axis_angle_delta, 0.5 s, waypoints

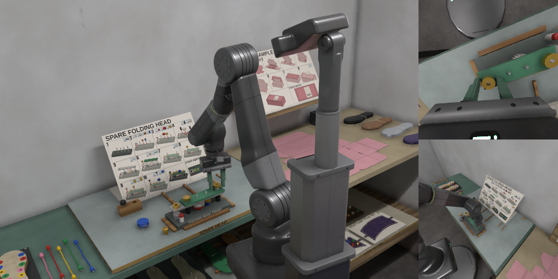R 429 40 911, 0 0 -100, 9 100 0, 38. Base. Camera -876 551 1699, 86 -33 -39, -38 -92 -7

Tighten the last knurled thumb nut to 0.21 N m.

position: 0.1 -0.1 0.0; rotation: 0.05 -0.02 1.00 8.2; gripper: 0.0
base: 0.0 0.0 0.0
